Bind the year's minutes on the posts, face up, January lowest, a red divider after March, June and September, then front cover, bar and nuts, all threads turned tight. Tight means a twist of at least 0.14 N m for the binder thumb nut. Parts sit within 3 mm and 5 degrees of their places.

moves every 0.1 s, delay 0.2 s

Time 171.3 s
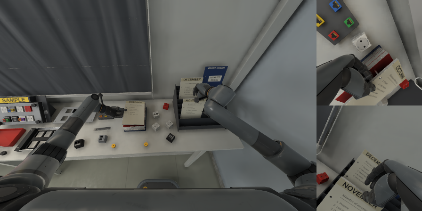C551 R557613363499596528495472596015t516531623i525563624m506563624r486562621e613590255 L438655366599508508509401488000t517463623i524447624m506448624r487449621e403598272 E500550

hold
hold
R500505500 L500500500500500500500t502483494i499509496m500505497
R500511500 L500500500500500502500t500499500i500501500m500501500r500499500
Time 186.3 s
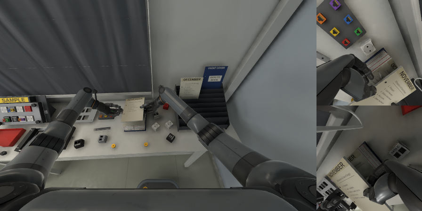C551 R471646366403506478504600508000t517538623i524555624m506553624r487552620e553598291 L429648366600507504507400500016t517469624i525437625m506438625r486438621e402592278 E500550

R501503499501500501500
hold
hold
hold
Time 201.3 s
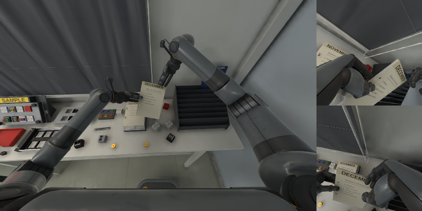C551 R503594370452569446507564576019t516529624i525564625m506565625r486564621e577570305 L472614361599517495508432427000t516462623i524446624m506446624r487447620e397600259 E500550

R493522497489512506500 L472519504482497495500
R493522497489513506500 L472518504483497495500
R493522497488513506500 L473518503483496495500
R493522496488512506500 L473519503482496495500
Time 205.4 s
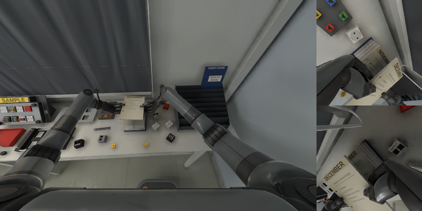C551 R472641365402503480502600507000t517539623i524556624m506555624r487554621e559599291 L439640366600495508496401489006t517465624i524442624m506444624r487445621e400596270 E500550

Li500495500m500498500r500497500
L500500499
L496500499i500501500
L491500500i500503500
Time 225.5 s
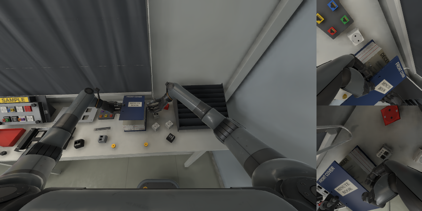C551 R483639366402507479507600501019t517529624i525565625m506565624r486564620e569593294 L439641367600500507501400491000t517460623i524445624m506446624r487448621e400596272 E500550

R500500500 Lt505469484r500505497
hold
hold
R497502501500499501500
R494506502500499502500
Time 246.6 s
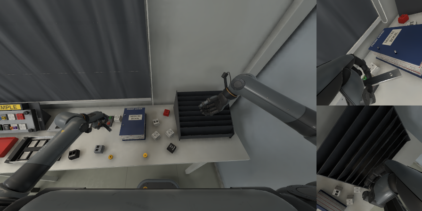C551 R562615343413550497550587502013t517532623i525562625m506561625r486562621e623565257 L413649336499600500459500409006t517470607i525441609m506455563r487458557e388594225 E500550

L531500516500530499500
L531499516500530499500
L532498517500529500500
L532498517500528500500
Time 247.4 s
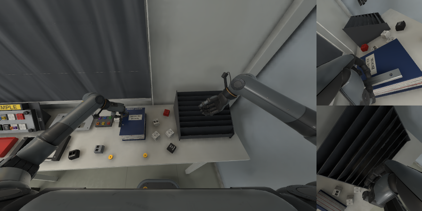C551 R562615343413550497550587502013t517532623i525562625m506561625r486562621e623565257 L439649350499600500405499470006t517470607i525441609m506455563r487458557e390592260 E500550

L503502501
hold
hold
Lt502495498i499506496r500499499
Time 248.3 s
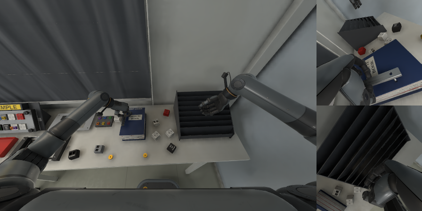C551 R562615343413550497550587502013t517532623i525562625m506561625r486562621e623565257 L443651352499600500403499477006t517470607i525441609m506455563r486457556e393593265 E500550

L498501500498498496500
L497502500498497496500
L497502500498497497500
L498502500498497497500
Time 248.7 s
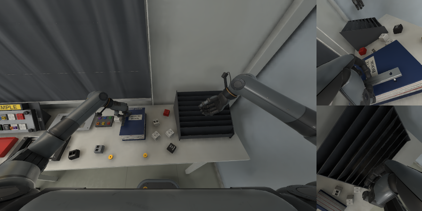C551 R562615343413550497550587502013t517532623i525562625m506561625r486562621e623565257 L442651352503600498403503475006t517470607i525441609m506455563r486457556e393593265 E500550

L498502500498498496500
L498503500498498497500
L498503500499498498500
L499504500
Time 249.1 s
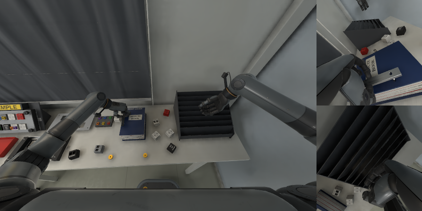C551 R562615343413550497550587502013t517532623i525562625m506561625r486562621e623565258 L441652352509599495405507470006t517470607i525441609m506455563r486457556e394594265 E500550

L499504500
L500505500
L500505500
L500505500
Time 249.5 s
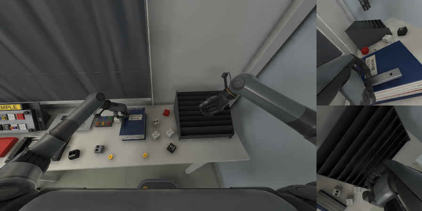C551 R562615343413550497550587502013t517532623i525562625m506561625r486562621e623565258 L441654352511599494405509469006t517470607i525441609m506455563r486457556e394595264 E500550

L500505500
L500505500
L500504500
L500503500
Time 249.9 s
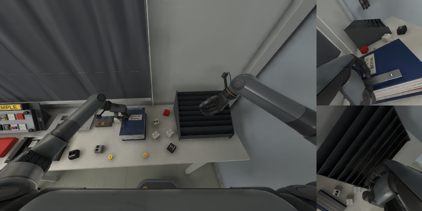C551 R562615343413550497550587502013t517532623i525562625m506561625r486562621e623565257 L441656352511599494405508469006t517470607i525441609m506455563r486457556e395595265 E500550

hold
L500500500
hold
hold
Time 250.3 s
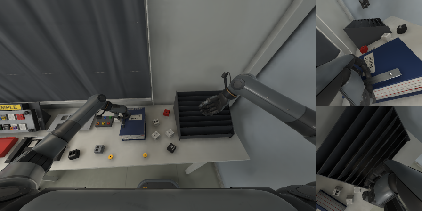C551 R562615343413550497550587502013t517532623i525562625m506561625r486562621e623565258 L441657352511599495405508469006t517470607i525441609m506455563r486457556e395596265 E500550

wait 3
Lt501496499i499506497
Lt501498500i500503499
Lt500501500i500499500
hold
Lt500502500i500498500
Lt500503500i500498500
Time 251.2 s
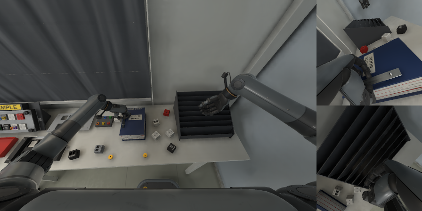C551 R562615343413550497550587502013t517532623i525562625m506561625r486562621e623565258 L441657352511599494405508469006t517470607i525440609m506455563r486457556e395596265 E500550

Lt500505500i500496499
Lt500510502i501490500m500501505r500502504
Lt500511502m500500506r500503506
Lt500508501m500500506r500502508
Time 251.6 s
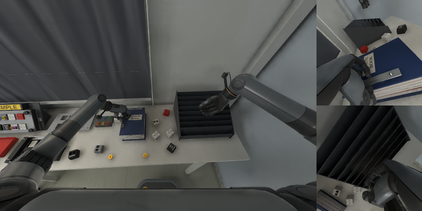C551 R562615343413550497550587502013t517532623i525562625m506561625r486562621e623565257 L441657352511599494405508469011t517474607i525437609m506455563r486457556e395596265 E500550

Lt500503500i500498500m500500506
L500499500t500497500i500499500m500501505r500500504
L500497500t500496500
L500492500m500500502
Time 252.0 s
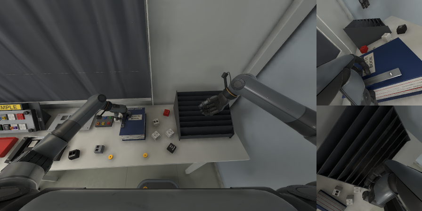C551 R562615343413550497550587502013t517532623i525562625m506561625r486562621e623565257 L441657352511599494405508469025t517484608i526429609m506456571r487460564e395596265 E500550

L500486499
L502480496500501500500
L505475492500502500500
L511478483500503500500
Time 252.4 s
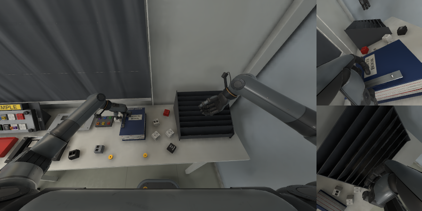C551 R562615343413550497550587502013t517532623i525562625m506561625r486562621e623565257 L441654352511599495405508469021t517480608i526428609m506456575r487460566e394595264 E500550

L519484473501505501500
L525491465502508502500
L528496460502509502500
L530500458501509502500
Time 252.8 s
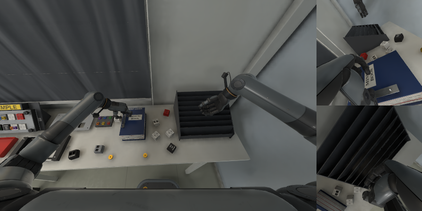C551 R562615343413550497550587502013t517532623i525562625m506561625r486562621e624565257 L446645345510599495404508473021t517480608i526428609m506456575r487460566e391593260 E500550

L532501456501510502500
L532500456501510502500
L531500457502510502500
L529503458502509502500
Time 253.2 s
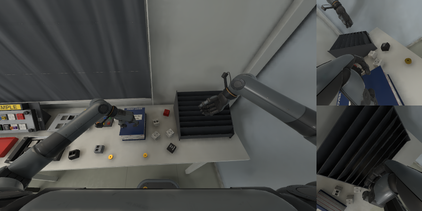C551 R562615343413550497550587502013t517532623i525562625m506561625r486562621e623565258 L459644327506600497401505487021t517480608i526428609m506456575r487460566e388593251 E500550

L528507461501508502500
L525517466500507501500
L521529471500506501500
L517537477500504501500
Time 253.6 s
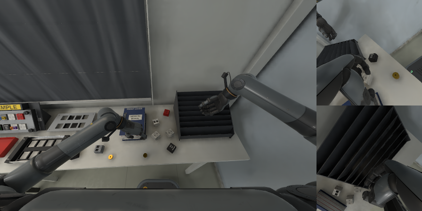C551 R562615343413550497550587502013t517532623i525562625m506561625r486562621e623565258 L471646309502600499400502501021t517480608i526428609m506456575r487460566e388594246 E500550

L513540482501503500500
L508538487
L505533493500501500500
L502524497
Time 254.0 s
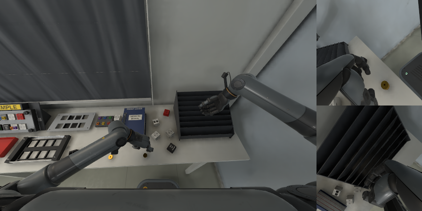C551 R562615343413550497550587502013t517532623i525562625m506561625r486562621e623565257 L479660298501600499400501508021t517480608i526428609m506456575r487460566e392600242 E500550

L501514500
L500507500
hold
hold
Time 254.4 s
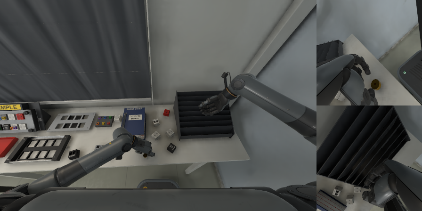C551 R562615343413550497550587502013t517532623i525562625m506561625r486562621e623565257 L480671296500600499400501509021t517480608i526428609m506456575r487460566e395603242 E500550

L500504499501500500500
L500509498
L500511498
L500511498t500498500i500503500
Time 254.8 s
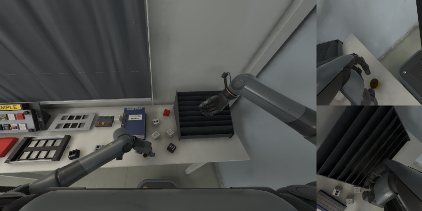C551 R562615343413550497550587502013t517532623i525562625m506561625r486562621e623565258 L480672296500600500400500509021t517480608i526428609m506456575r487460566e395603241 E500550

L500509499t500496500i499505500
L499507500i499505500
Lt500497500i499505500
L500501500t500497500i499505500
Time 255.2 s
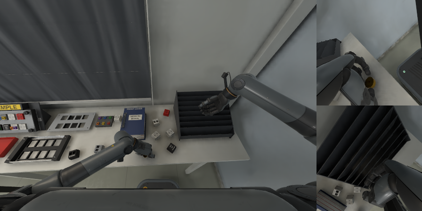C551 R562615343413550497550587502013t517532623i525562625m506561625r486562621e623565257 L480677295500600500400500509018t517478608i526431609m506456575r487460566e396604241 E500550

Li500505500
Li500505500
Lt500499499i500502499
L500499500t501496498i500504497m500500497r500500498
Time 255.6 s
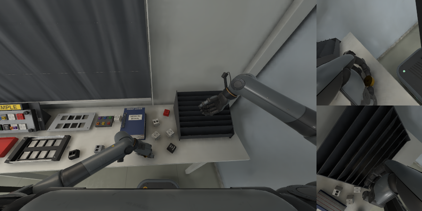C551 R562615343413550497550587502013t517532623i525562625m506561625r486562621e623565258 L480678295500600500400500509012t517475608i525437609m506456575r487460566e396604241 E500550

L500496500t501493497i499506496r500500497
L500492500m500500497r500500497
L499484500t501493498i499508497m500500497r500500497
L499476501m500500497r500500497
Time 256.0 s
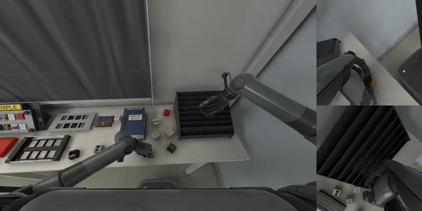C551 R562615343413550497550587502013t517532623i525562625m506561625r486562621e623565257 L480677295500600500400500509010t517473607i525438608m506456573r487460564e396604241 E500550

L498467503500499500500m500500497r500500497e493493499
L496460506m500500497r500500497e492492501
L495455508500499501500
L493454511m500500497r500499498
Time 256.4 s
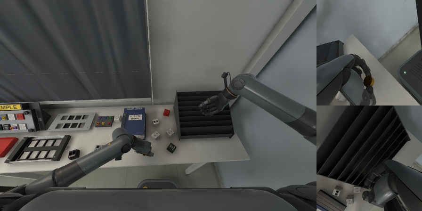C551 R562615343413550497550587502013t517532623i525562625m506561625r486562621e623565257 L480667296500600500400500508009t516472608i525438609m506456569r487460561e394602241 E500550

L489461518500498500500
L485471525500497500500
L480483533499496500500m500499498r500499499
L476493540499495500500
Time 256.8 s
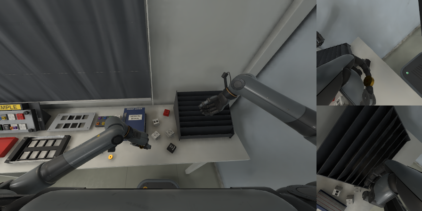C551 R562615343413550497550587502013t517532623i525562625m506561625r486562621e623565258 L476649301500600501400500506009t516472608i525438609m506456566r487459558e389596244 E500550

L474499543500494500500
L473500542500495500500
L473500542500495500500
L474500543501494500500
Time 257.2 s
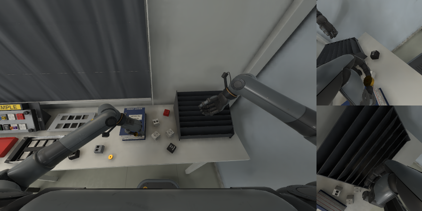C551 R562615343413550497550587502013t517532623i525562625m506561625r486562621e623565257 L467644318500600500400500499009t516472608i525438609m506455564r487458557e388593251 E500550

L474500544501494500500
L473500544500494500500
L473500543500495500500
L475501541500496500500
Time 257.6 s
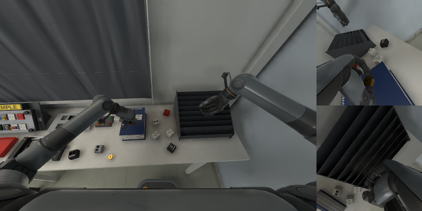C551 R562615343413550497550587502013t517532623i525562625m506561625r486562621e623565258 L455644336500600500400500491009t516472608i525438609m506455564r487458557e390592259 E500550

L479504535501496501500
L484507526501497501500
L490508515
L496506507
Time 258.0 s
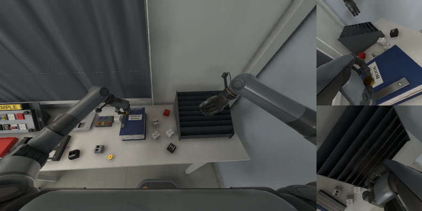C551 R562615343413550497550587502013t517532623i525562625m506561625r486562621e624565257 L444645354500600500401500484009t516472608i525438609m506455564r487458557e394591269 E500550

L499503502
hold
hold
hold
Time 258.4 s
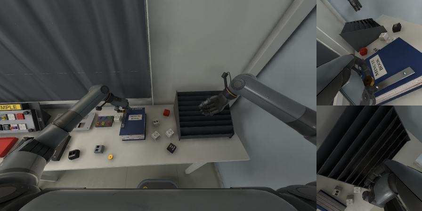C551 R562615343413550497550587502013t517532623i525562625m506561625r486562621e623565257 L442648358500600500401500483009t516472608i525438609m506455564r487458557e396591272 E500550

hold
L499501500
L499503499
L499504499t503493497r500499499
L498504499
L498505499
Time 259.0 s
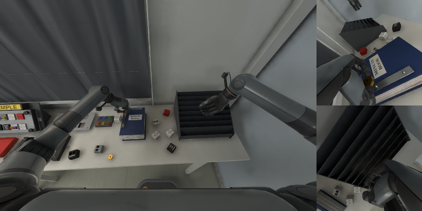C551 R562615343413550497550587502013t517532623i525562625m506561625r486562621e623565257 L441649358499600501401500483009t516472608i525438609m506455564r487458557e396591272 E500550

L499505499
L499505499
L499504500
L499504500
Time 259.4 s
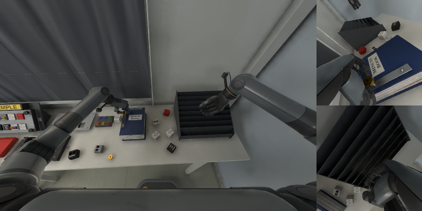C551 R562615343413550497550587502013t517532623i525562625m506561625r486562621e623565257 L441651358500600501401500483009t517472608i525438609m506455564r486457556e396592272 E500550

L500504500
L500504499
L500503499
hold
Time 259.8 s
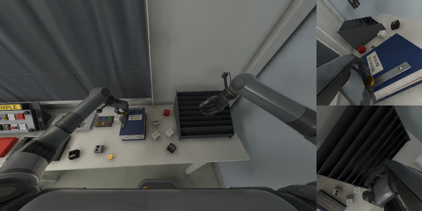C551 R562615343413550497550587502013t517532623i525562625m506561625r486562621e623565257 L440653358499600501401500483009t517472608i525438609m506455564r486457556e397592272 E500550

L500501500
hold
L500500500
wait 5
L501500500499519500500
L501500499499535499500t502495498i500506497
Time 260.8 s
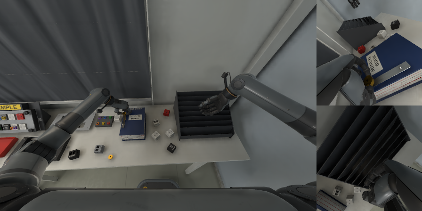C551 R562615343413550497550587502013t517532623i525562625m506561625r486562621e623565258 L440653358500600501401500483009t517472608i525438609m506455564r486457556e397592272 E500550

L501500500499528499500t501498499i500502499
L501499500500513500500t500501500i500499500
L501499499500505500500t499502500
Lt499502500i500499500
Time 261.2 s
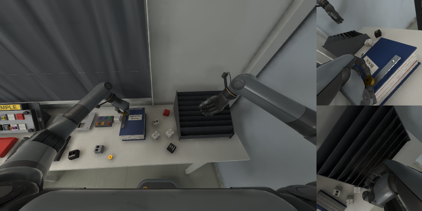C551 R562615343413550497550587502013t517532623i525562625m506561625r486562621e623565257 L441653357501600499402501518010t518472608i525437609m506455564r486457556e402590280 E500550

L500500500t500502500i500498500
Lt500504500i500496500
Li500497500
L500500500501496501500t500501500i500497500m500501503r500501503
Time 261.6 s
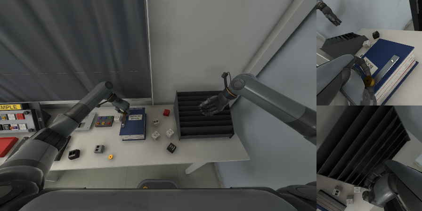C551 R562615343413550497550587502013t517532623i525562625m506561625r486562621e623565257 L441653358501600499402501521014t517475608i526435609m506455564r486457556e403589282 E500550

L499500501501479501500t500499500m500500506r500502506
L497500501500460501500m500500506r500503507
L496499500500451500500t500499500m500500506r500501506
L497499500501449500500m500501505r500500504
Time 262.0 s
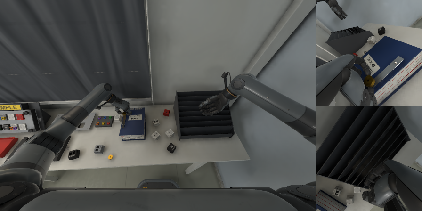C551 R562615343413550497550587502013t517532623i525562625m506561625r486562621e623565257 L441653358499600500400499500017t517477608i526431609m506456568r487459561e400590278 E500550

L498500500501448500500m500501504r500500503
L499499500501448500500e501519463
L500499499501449499500
L499500499501449499500
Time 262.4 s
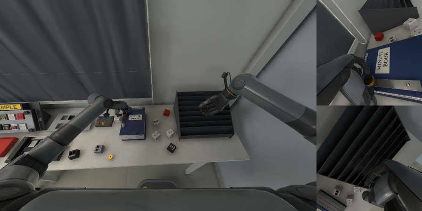C551 R562615343413550497550587502013t517532623i525562625m506561625r486562621e624565258 L439653358499600499427498431016t517477608i526431609m506457574r487460566e394595262 E500550

L498500499501449500500
L499500498500449501500
L499500498500449501500
L499500498500449501500
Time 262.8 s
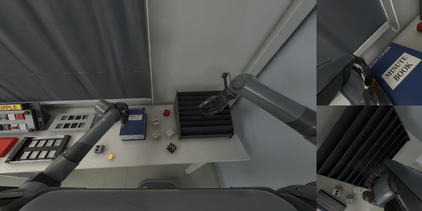C551 R562615343413550497550587502013t517532623i525562625m506561625r486562621e624565258 L439653358500600499494499400016t517477608i526431609m506457574r487460566e403608250 E500550

L500500498500449501500
L501500498500452501500
L502500499500469501500
hold
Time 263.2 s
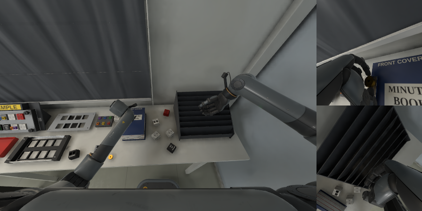C551 R562615343413550497550587502013t517532623i525562625m506561625r486562621e623565258 L439653357501600500564499423016t517477608i526431609m506457574r487460566e423617252 E500550

hold
hold
hold
L500499500t501497500i500503500
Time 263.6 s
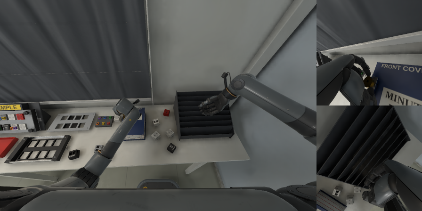C551 R562615343413550497550587502013t517532623i525562625m506561625r486562621e623565257 L439653356500600500577500436016t517477608i526431609m506457574r487460566e430618255 E500550

L499499500500505500500t500495500i499505500
L498499501500525500500t500497500i499505500
L499500502500547500500t500501499i499506499e456492481
L499500502500556500500i499506499
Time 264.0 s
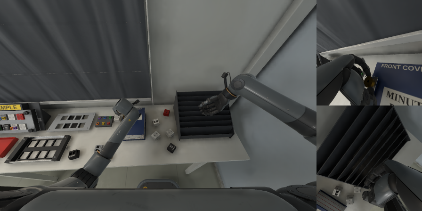C551 R562615343413550497550587502013t517532623i525562625m506561625r486562621e623565257 L439653356500600499571500430013t517475608i526435609m506457574r487460566e429618255 E500550

L499500502501559499500i500503500
L501500502501559499500t501497499i500502498
L503499501500558499500t501494499i500504497m500500497r500500497
L503499500500558499500t501492498i500507496
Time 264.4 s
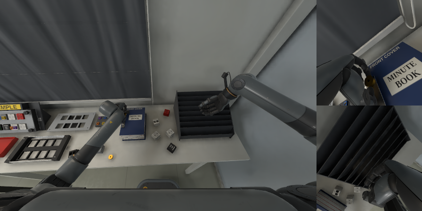C551 R562615343413550497550587502013t517532623i525562625m506561625r486562621e624565257 L439653357499600499497499400012t517476607i525438609m506457574r487460566e410612249 E500550

L503499500500556499500m500500497r500500497
L502499500500555499500t501494498i500509497m500500497r500500497
L503499499500556499500m500500497r500500497e505481541
L503499499500557499500m500500497r500500497
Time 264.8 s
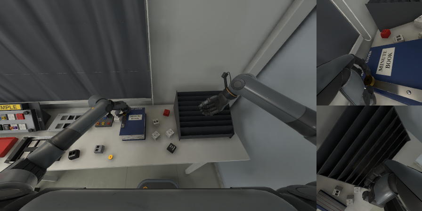C551 R562615343413550497550587502013t517532623i525562625m506561625r486562621e624565257 L440653358498600499424498435009t517472607i525438609m506457571r487460563e393596259 E500550

L504499498500556499500i499507497
L503499498500541499500t501498499i500503499m500501500r500499500
L502499499499519499500t501500500i500499500m500500502r500500502
L500499499500487500500t500501500i500499500
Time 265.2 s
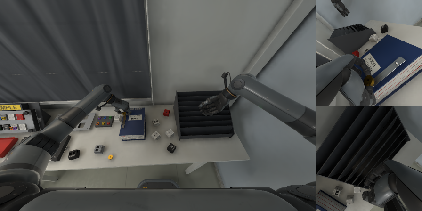C551 R562615343413550497550587502013t517532623i525562625m506561625r486562621e623565257 L441653358499600501401499510008t517472607i525438609m506457568r487460560e398589277 E500550

L498500499500459500500t500502500i500498500
L496499499500446500500t500503500i500498500
L496499500500445500500t500504500i500496499
L498499501501445500500
